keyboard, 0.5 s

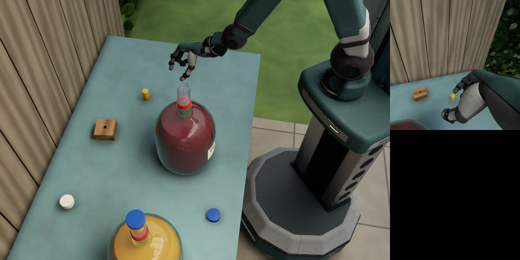R -57 948 908, -46 82 -35, -61 -1 80, 29, tips 15 17 124, 15 77 125, 6 44 73. Base. Camera 1202, 0 81 58, 100 0 0

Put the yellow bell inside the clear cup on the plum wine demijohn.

> a43 f90 w61 k1 e6 j3 x1 thumb 0 -3 1 index 0 4 1 middle 0 0 1
